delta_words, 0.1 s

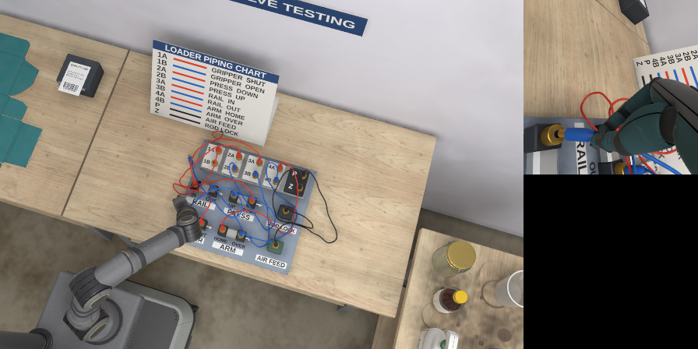R -212 1853 443, 15 99 8, -47 0 88, 0, tips 15 33 106, 13 46 106, 5 37 57. Base. Camera 1957, 2 96 29, 100 -2 0

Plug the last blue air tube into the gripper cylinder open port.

R right 1 down 5t499508497i502490497m500500499 B500500500
